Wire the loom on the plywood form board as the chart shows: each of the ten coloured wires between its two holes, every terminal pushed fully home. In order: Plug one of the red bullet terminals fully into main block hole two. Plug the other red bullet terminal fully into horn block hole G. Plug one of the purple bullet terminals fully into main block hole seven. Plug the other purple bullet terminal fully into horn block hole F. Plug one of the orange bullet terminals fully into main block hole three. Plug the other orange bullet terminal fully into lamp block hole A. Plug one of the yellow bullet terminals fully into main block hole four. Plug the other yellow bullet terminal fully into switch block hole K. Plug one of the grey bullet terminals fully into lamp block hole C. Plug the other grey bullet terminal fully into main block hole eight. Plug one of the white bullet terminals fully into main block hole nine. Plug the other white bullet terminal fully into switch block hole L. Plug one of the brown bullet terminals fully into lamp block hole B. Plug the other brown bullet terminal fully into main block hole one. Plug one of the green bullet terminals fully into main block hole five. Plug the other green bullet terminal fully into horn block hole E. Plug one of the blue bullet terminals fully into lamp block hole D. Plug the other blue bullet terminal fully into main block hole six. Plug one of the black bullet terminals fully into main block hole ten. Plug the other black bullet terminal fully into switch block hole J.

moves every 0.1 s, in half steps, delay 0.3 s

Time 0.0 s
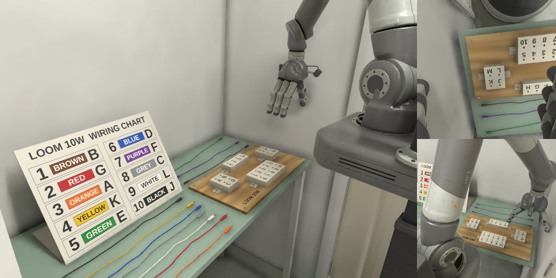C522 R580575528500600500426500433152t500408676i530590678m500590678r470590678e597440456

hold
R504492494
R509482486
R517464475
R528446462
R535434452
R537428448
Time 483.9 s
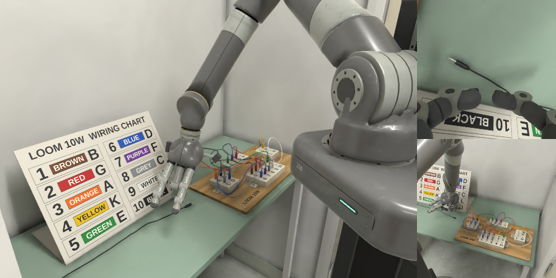C522 R479619442488598483481481404013t500481658i530625657m500517660r470625657e543470448

R500476496501470476500
R500474498503470476500
R500474498505468478500
R500478496505468478500
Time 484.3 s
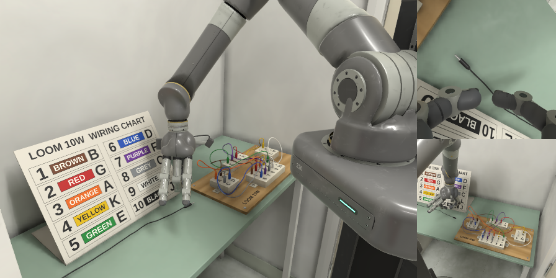C522 R480613441508598482501482402013t500481658i530625657m500517660r470625657e536470445

R502492494507470478500
R502508494507470478500
R502518496509470478500
R500524498511470479500
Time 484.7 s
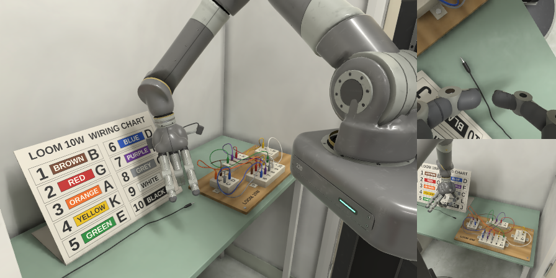C522 R480608441527596490522484404013t500481658i530625657m500517660r470625657e526469439

R500526498511470479500
R500526498511470481500
R500526498513470483500
R502526498515470483500e446528467
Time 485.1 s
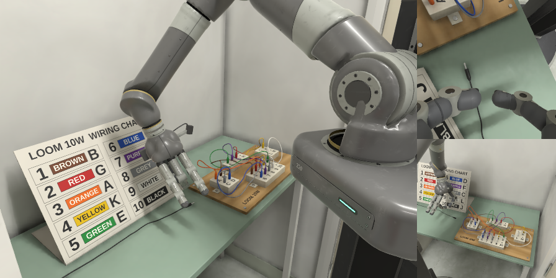C522 R481612441542590504541485410013t500481658i530625657m500517660r470625657e513474433

R500526498515470483500e448530465
R500526500515470483500e448530459
R500526498517470485500e448530455
R500524498517472487500e452528455
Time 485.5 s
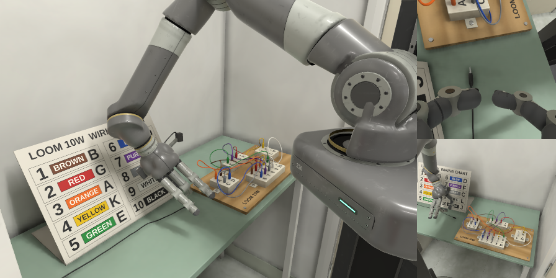C522 R481617441551583523558486420013t500481658i530625657m500517660r470625657e502480426

R500516498512482493500e470518470
hold
R502500500500498500500
hold
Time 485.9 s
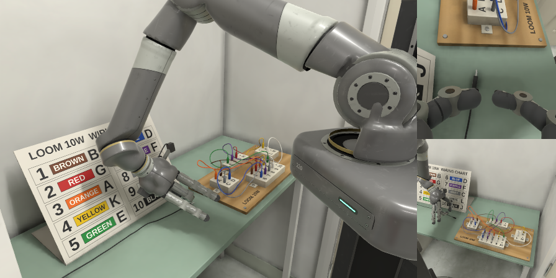C522 R481623441553573543573488432013t500481658i530625657m500517660r470625657e492486417

R502498500
R514482507500504500500
R527462516498508502500
R535452522494518508500
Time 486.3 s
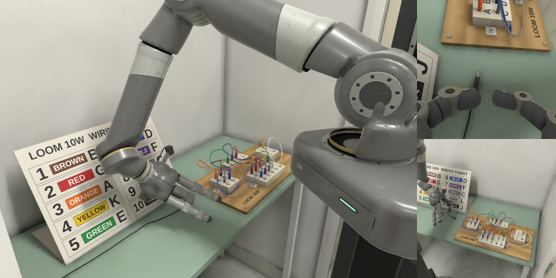C522 R481623441552573545574488434013t500481658i530625657m500517660r470625657e492486417

R537450522491530512500
R535450522491534514500
R535450520493534514500
R537448520493534514500e574452530
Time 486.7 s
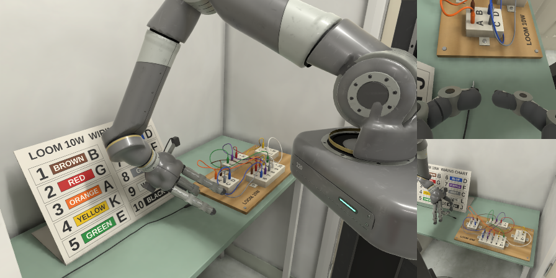C522 R487615445553576537567489427013t500481658i530625657m500517660r470625657e502475422

R537450522493534516500
R537450524495534516500
R535450522495534514500
R535450520497534514500
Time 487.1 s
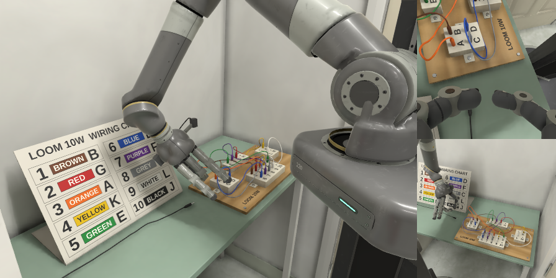C522 R495604449552583520548491413013t500481658i530625657m500517660r470625657e518464429

R537452522497534516500
R537450522499534516500
R537450522499534516500
R535450520501532516500
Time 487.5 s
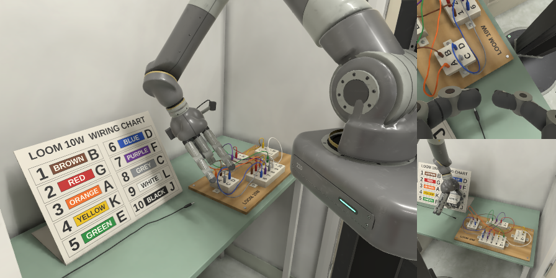C522 R503593453545589505525493403013t500481658i530625657m500517660r470625657e534454429

R537452522501532516500
R537452522501534514500
R537450522503534514500
R537452520505532514500
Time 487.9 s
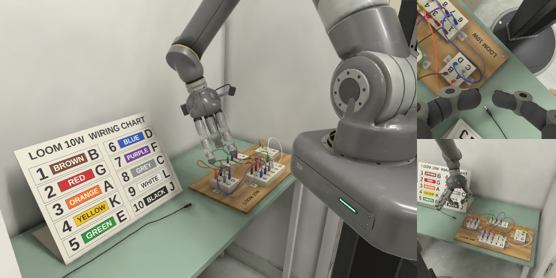C522 R510582458533594496501495400013t500481658i530625657m500517660r470625657e548445425

R537452520505532514500e529466446
R537452522507532514500e514466439
R535450522507532514500e512470439
R537452522507532512500e515474445
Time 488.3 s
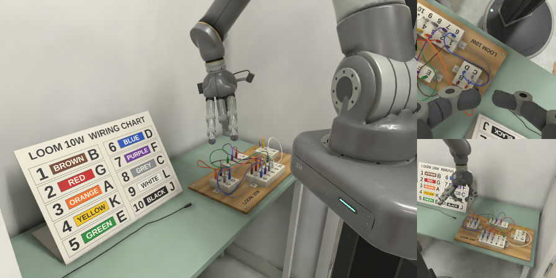C522 R518572463520598492476497403013t500481658i530625657m500517660r470625657e557437415

R539452522509532513500e513478447
R539454522511532513500
R537460522511530511500
R527476516506518506500
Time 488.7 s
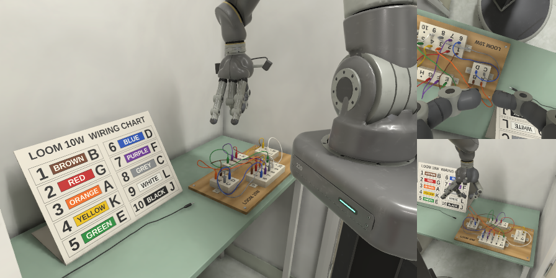C522 R526561468507600494453498412013t500481658i530625657m500517660r470625657e560431402

R510492507502506502500
hold
hold
hold
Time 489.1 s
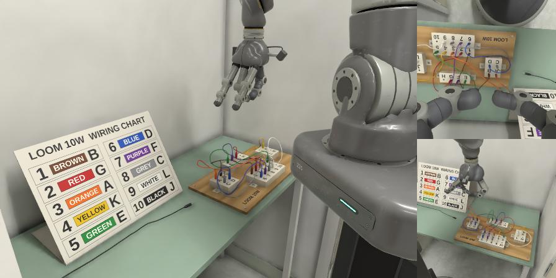C522 R532554472499600500438499422013t500481658i530625657m500517660r470625657e563429396

hold
R502500502500502498500
R506500502502502498500
R510502505502504498500
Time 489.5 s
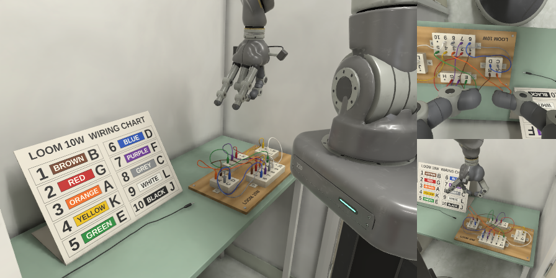C522 R532554472500600500438500422013t500481658i530625657m500517660r470625657e563429396

R514502507504506498500
R514502509506506496500
R518502509506508494500
R521502511506510494500
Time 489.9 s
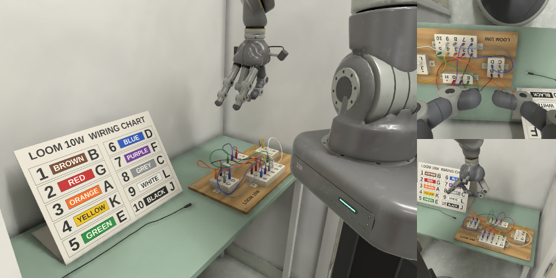C522 R533554473501600501436501423013t500481658i530625657m500517660r470625657e563429396

R523502513508510496500
R525502515508510496500
R527502516510512495500
R529502518512514493500
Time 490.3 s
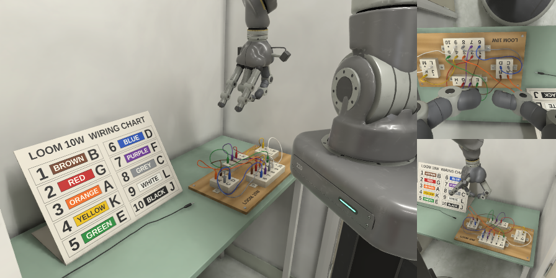C522 R538555475505600506431508428013t500481658i530625657m500517660r470625657e563429395

R531500520512514495500
R533500520514516495500
R535498520514516495500
R533498520516516497500e495498488
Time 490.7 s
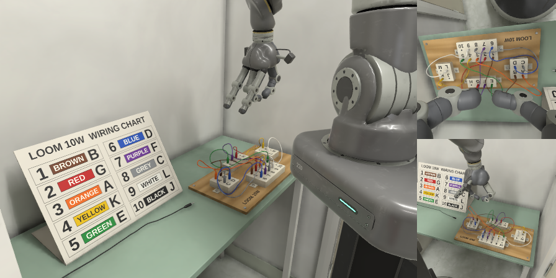C522 R544555479509599513425516436013t500481658i530625657m500517660r470625657e563429394

R535498520516516497500
R533496520518516499500
R535494522518518499500
R535494520518518501500
